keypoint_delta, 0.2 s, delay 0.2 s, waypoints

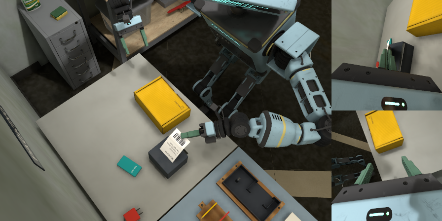R -128 923 808, 31 78 -54, -87 0 -49, 80. L 68 969 413, -94 34 -6, 31 91 27, 0. Base. Camera 1116, 0 88 47, 100 0 0

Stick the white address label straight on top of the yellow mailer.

R500501500500499500500499499 L482467561498496500501504503 B500500500
